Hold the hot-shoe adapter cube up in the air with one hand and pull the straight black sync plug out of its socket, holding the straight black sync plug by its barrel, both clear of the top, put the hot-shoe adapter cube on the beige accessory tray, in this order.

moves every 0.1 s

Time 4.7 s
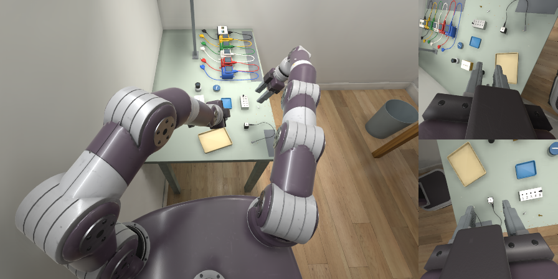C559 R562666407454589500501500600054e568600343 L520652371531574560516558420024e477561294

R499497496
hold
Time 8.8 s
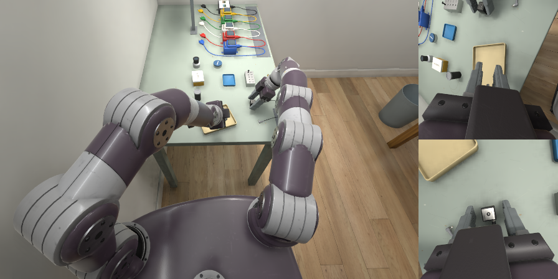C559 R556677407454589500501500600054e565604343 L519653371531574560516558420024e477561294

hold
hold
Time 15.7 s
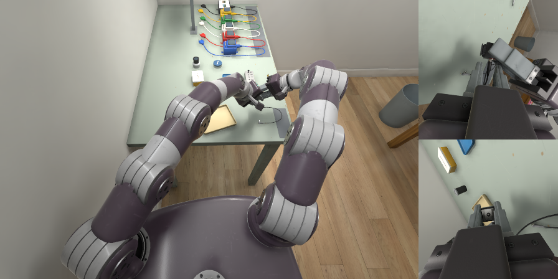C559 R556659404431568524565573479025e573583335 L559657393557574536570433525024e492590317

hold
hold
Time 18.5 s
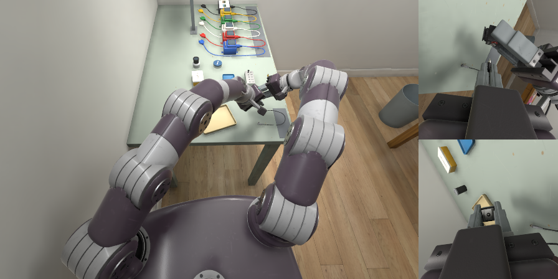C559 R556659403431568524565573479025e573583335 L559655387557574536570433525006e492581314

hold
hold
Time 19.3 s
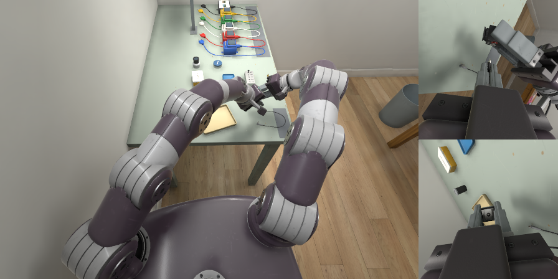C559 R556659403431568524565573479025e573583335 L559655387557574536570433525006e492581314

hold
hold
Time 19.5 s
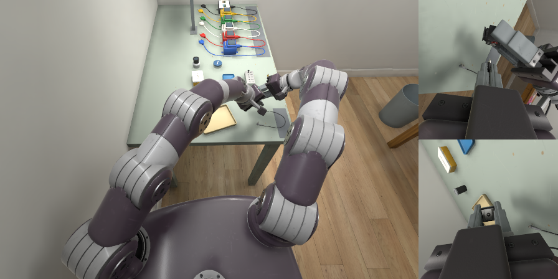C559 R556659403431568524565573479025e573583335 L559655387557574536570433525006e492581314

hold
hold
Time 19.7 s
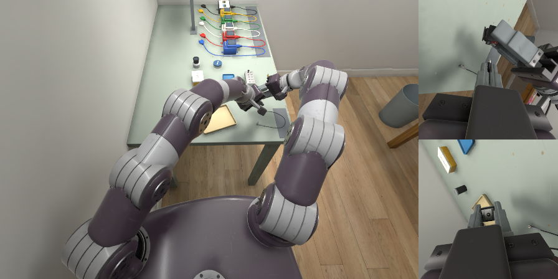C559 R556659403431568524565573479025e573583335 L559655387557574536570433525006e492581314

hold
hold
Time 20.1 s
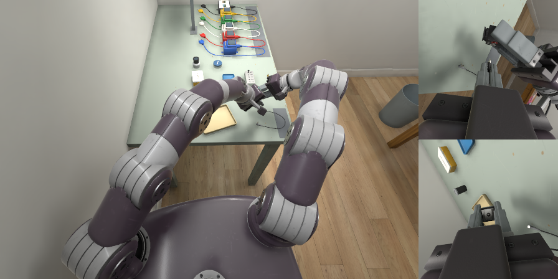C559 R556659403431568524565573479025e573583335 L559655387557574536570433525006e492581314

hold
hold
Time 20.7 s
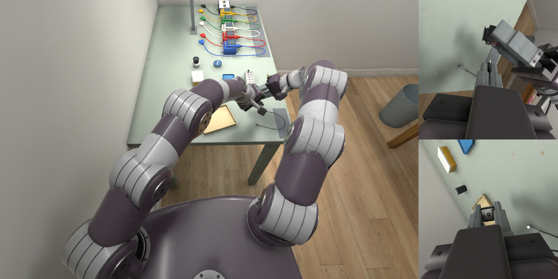C559 R556659403431568524565573479025e573583335 L559655387557574536570433525006e492581314

hold
hold
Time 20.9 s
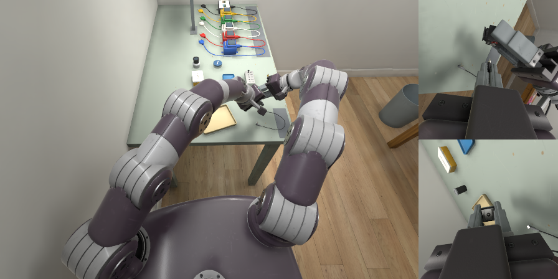C559 R556659403431568524565573479025e573583335 L559655387557574536570433525006e492581314

hold
hold
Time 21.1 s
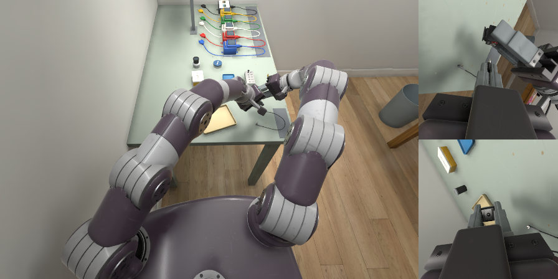C559 R556659403431568524565573479025e573583335 L559655387557574536570433525006e492581314

hold
hold
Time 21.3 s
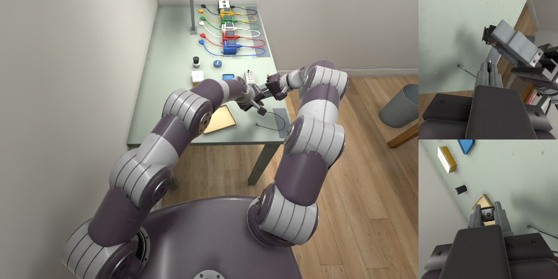C559 R556659403431568524565573479025e573583335 L559655387557574536570433525006e492581314

L496497496500500501500
L492496494501501502500
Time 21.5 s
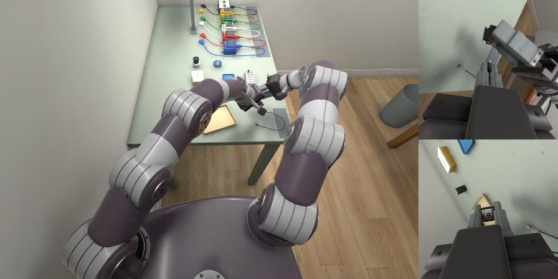C559 R556659403431568524565573479025e573583335 L559655386557574536571434525006e492580313

L489498493502504504500
L487503492502507508500
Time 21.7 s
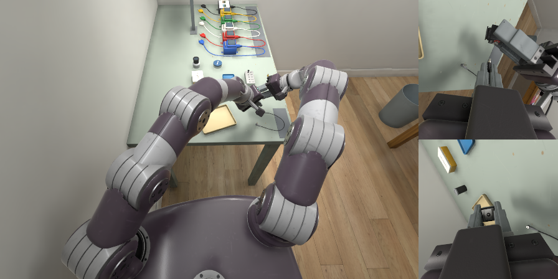C559 R556659404431568524565573479025e573583336 L557655385556575536573435522006e491578313

L489507493503509512500
L491511495504510514500
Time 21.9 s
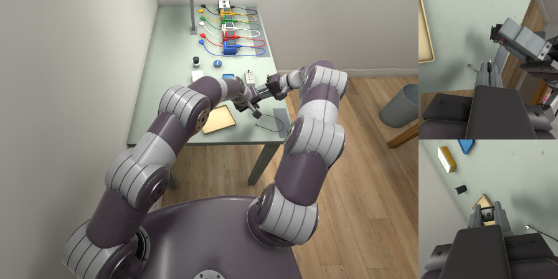C559 R556659404431568524565573479025e573583335 L554657384551579534580442515006e492578313

L493513496504510514500
L492513497504511514500
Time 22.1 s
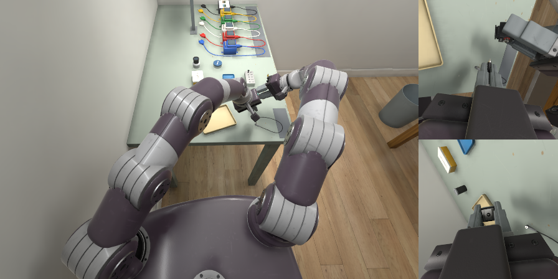C559 R556659404431568524565573479025e573583335 L553660383545583533586450507006e493579313

L492513497504511514500
L492513497504511514500
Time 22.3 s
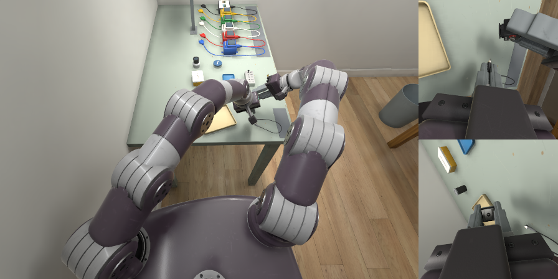C559 R556659403431568524565573479025e573583335 L551663383539587531592460498006e494581313

L492512497505511514500
L492512497505510514500
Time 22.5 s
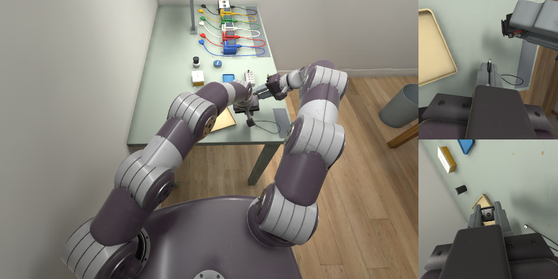C559 R556659403431568524565573479025e573583335 L550666382532589532595470488006e495583313

L492512497504510515500
L492511497504511514500
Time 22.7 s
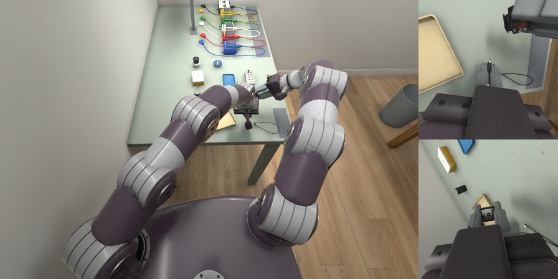C559 R556659403431568524565573479025e573583335 L548669382524592532596482480006e497586313

L493512498504510513500
L494513499504508511500
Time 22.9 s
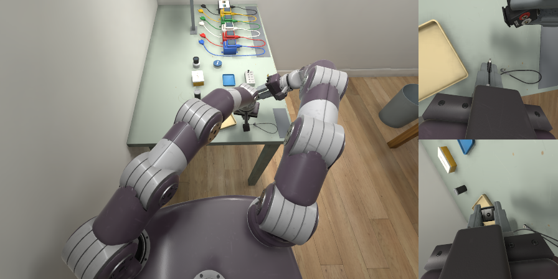C559 R556659403431568524565573479025e573583335 L546672382518593533596492472006e498588312

L497515501503505507500
L499515502502503504500
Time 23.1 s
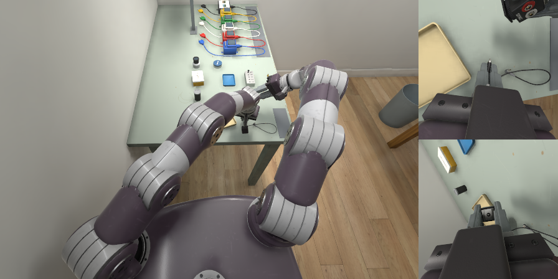C559 R556659404431568524565573479025e573583335 L546675382513593534595498468006e500592313

L500511502
L500507501
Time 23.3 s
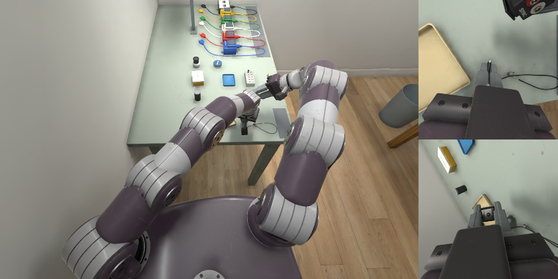C559 R556659403431568524565573479025e573583335 L546678383512593535594500467006e500595313

L499503500
L499500499
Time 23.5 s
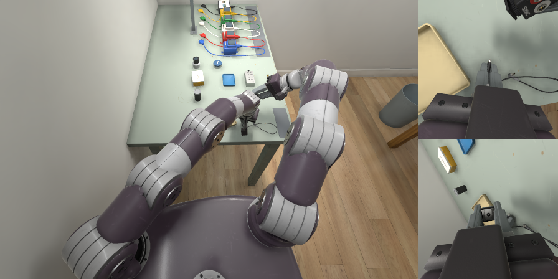C559 R556659403431568524565573479025e573583335 L546679383512593535594500467006e500597313

hold
hold
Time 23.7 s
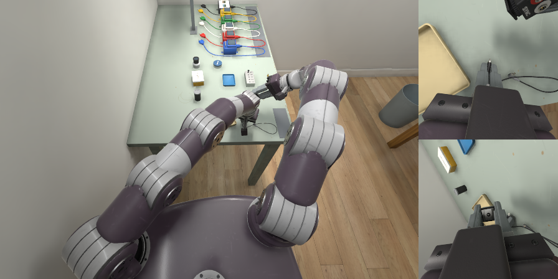C559 R556659403431568524565573479025e573583335 L546679383512593535594500467006e500597313

hold
hold
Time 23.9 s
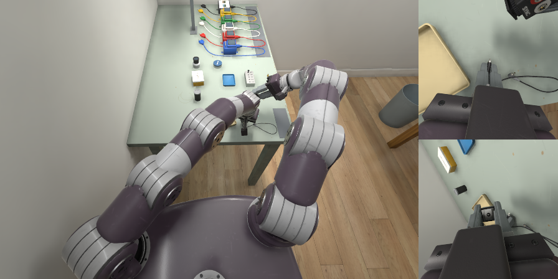C559 R556659403431568524565573479025e573583335 L546679383512593535594500467006e500597313

hold
hold
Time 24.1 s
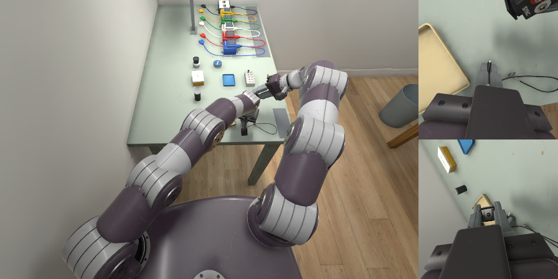C559 R556659403431568524565573479025e573583335 L546679383512593535594500467006e500597313

L499499499500500500514
hold
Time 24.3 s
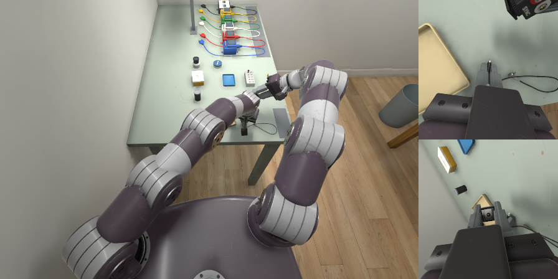C559 R556659403431568524565573479025e573583335 L546679383512593535594500467006e500597313

hold
hold
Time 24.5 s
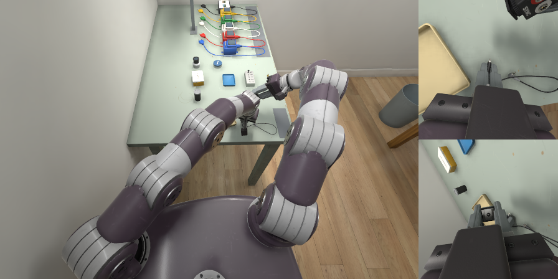C559 R556659403431568524565573479025e573583335 L546679383512593535594500467006e500597313

hold
hold
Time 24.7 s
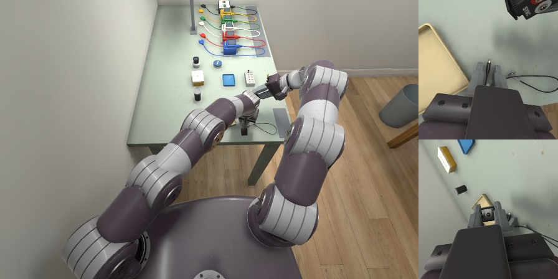C559 R556659403431568524565573479025e573583335 L546679383512593535594500467020e500597313

hold
L499495497
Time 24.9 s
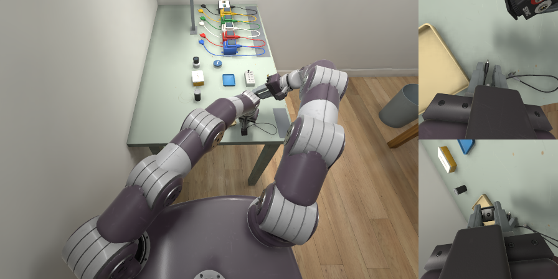C559 R556659403431568524565573479025e573583335 L546679383512593535594500467020e500597313

L498489495
L495481490
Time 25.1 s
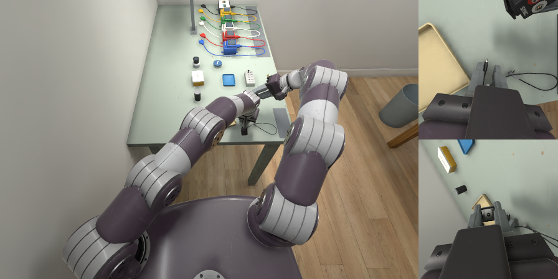C559 R556659403431568524565573479025e573583335 L546677382512593535594500467020e500594313

L492473484
R497499498501499499500 L486471476
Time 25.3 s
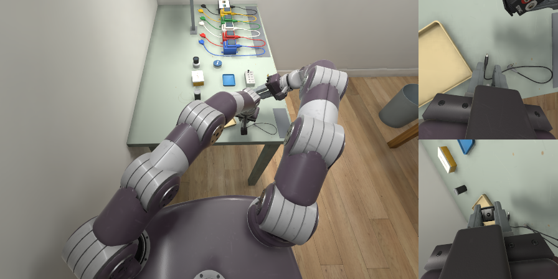C559 R556659403430568524564573479025e573583335 L544672379513593536594500467020e499585311

R494499497502498497500 L479473467
R488500494504496494500 L473476461
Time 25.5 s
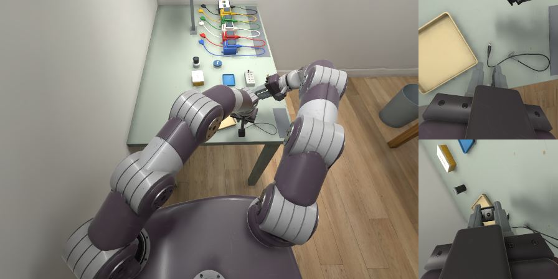C559 R554660403431569524566572481025e572582335 L540666373513592536594500467020e497574307

R482501491506493491500 L470478458
R479502490508491489500 L469479457
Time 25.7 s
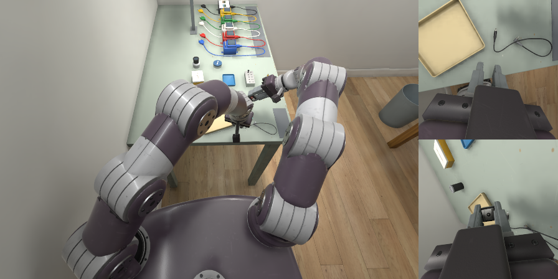C559 R551660402435572524572569488025e569579335 L534662364513592536594500467020e493563302

R477503490508490489500 L469479457
R476503490508490489500 L469480457
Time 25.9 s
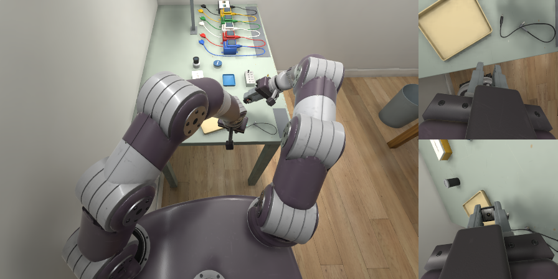C559 R546661400439576524578563498025e565575334 L527657355513592536594500467020e489555296

R476502490509490488500 L470481457
R477502489509490488500 L470481457
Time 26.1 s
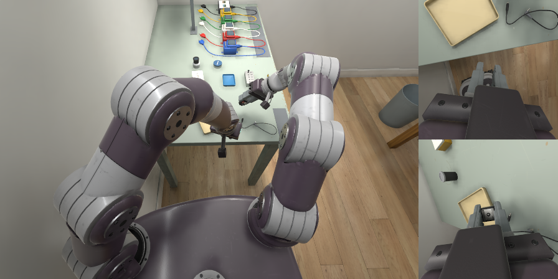C559 R541662398445580525583555508025e560571332 L521653346513592536594500467020e484548289

R477502489508490488500e479489491 L471482459
R477502490508489488500e479493490 L477485467e483480477
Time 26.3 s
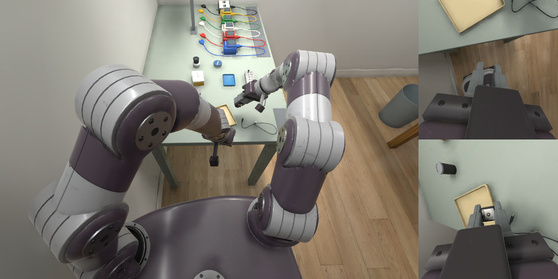C559 R536662396450583526587547518025e556568330 L514648337513592536594500467020e479541282

R476502490509489488500e479492489 L484490477
R477502491509490488500e479490491 L491495487
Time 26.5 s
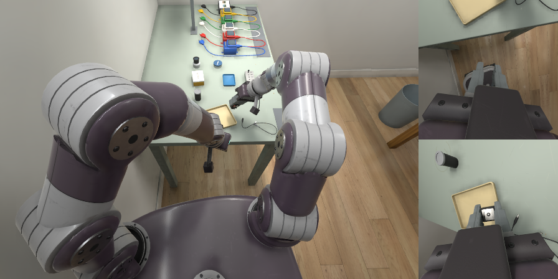C559 R531663394456585528589537528025e551567328 L511646332513592536594500467020e476538279

R477503490508490488500
R476501490508490488500 L499499498
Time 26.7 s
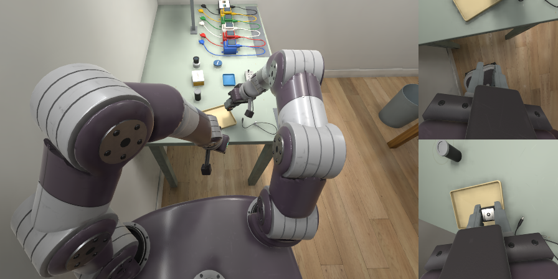C559 R526664392462587530589527537025e546564326 L510646331512593536594500467020e475538278

R476501491509490489500
R478503491509490489500
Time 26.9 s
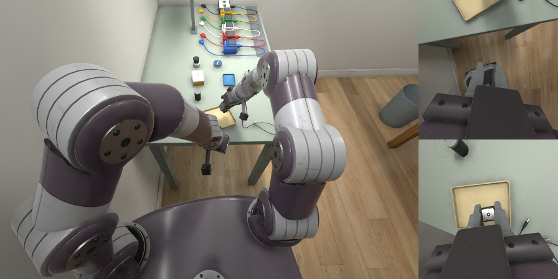C559 R520664390467588533588516545025e542563323 L510646331512593535594500467020e476538278

R480506491508491490500
R484511493506493492500
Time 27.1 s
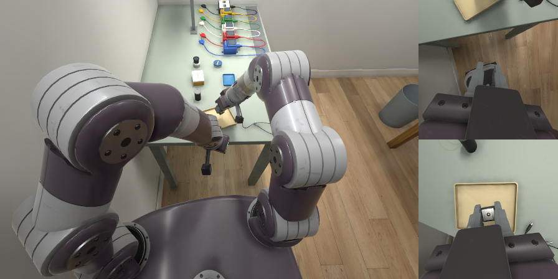C559 R516666389472589537585506552025e538563322 L510646331512593535594500467020e476538278

R489517496503496495500
R494519498502498498500
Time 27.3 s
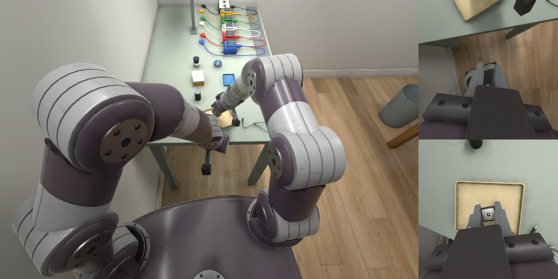C559 R513670388474589538584501555025e535565322 L510646331512593535594500467020e476538278

R498516499
R500511498
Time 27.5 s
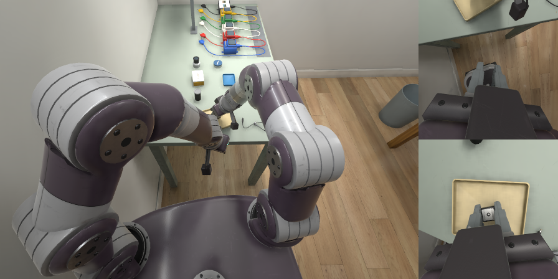C559 R513674388474589538583500556025e535569322 L510646331512593535594500467020e476538278

R500506498500500500500
hold
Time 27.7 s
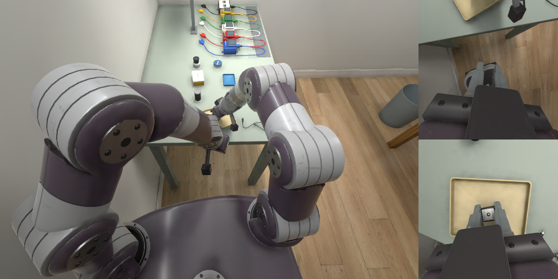C559 R513676388474589538583500556025e535570322 L510646331512593535594500467020e476538278

hold
hold
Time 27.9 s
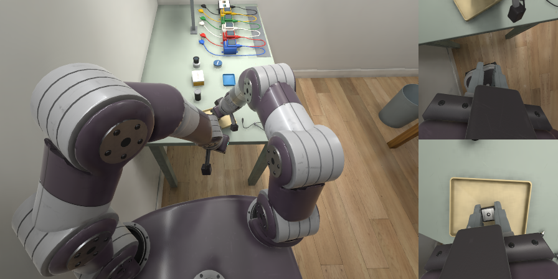C559 R513676388474589538583500556025e535570322 L510646331512593535594500467020e476538278

hold
hold
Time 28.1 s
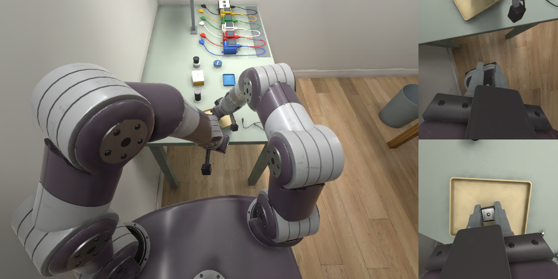C559 R513676388474589538583500556025e535570322 L510646331512593535594500467020e476538278

hold
hold
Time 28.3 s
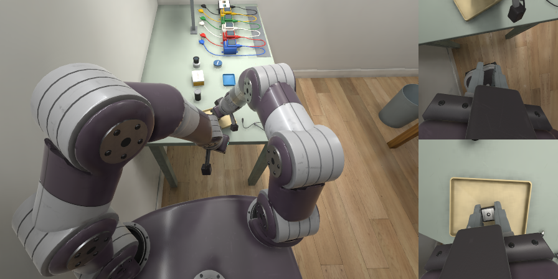C559 R513676388474589538583500556025e535570322 L510646331512593535594500467020e476538278

hold
R500500500500500500524
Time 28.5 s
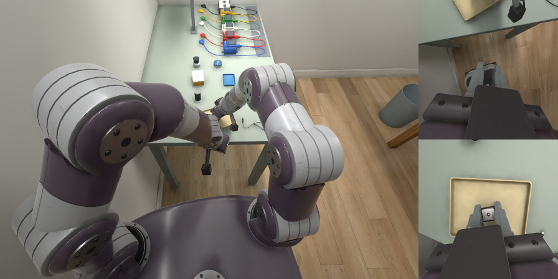C559 R513676388474589538583500556025e535570322 L510646331512593535594500467020e476538278

hold
R500499499
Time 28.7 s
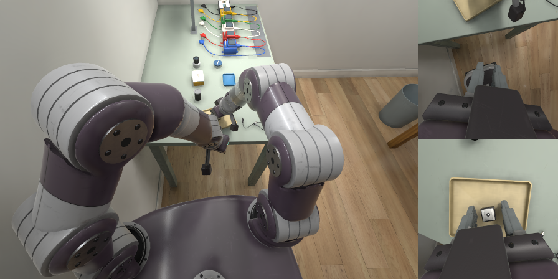C559 R513676388474589538583500556049e535571323 L510646331512593535594500467020e476538278

hold
R500498498
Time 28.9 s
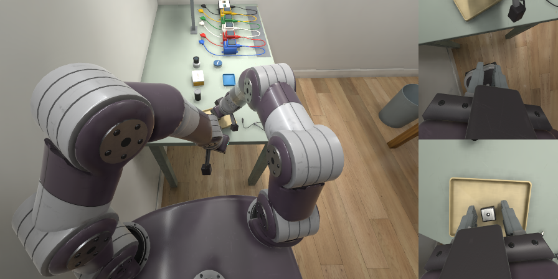C559 R513676388474589538583500556049e535570323 L510646331512593535594500467020e476538278

R501493496
R503485493
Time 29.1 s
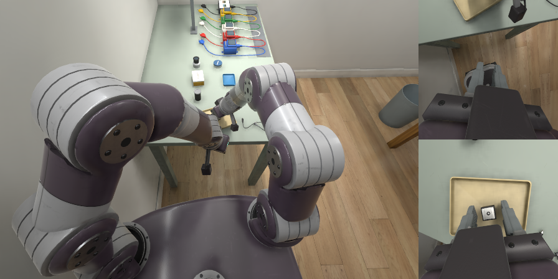C559 R513675387474589538583500556049e535569322 L510646331512593535594500467020e476538278

R506475487
R509467480
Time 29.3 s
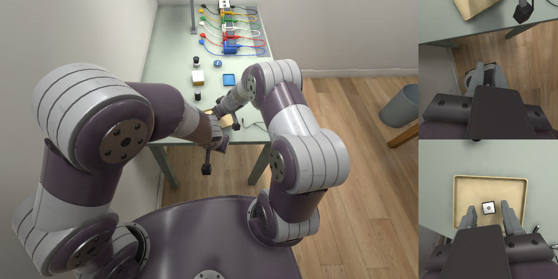C559 R514670385474589538583500556049e536565319 L510646331512593535594500467020e476538278

R509463475
R508464473e507469470
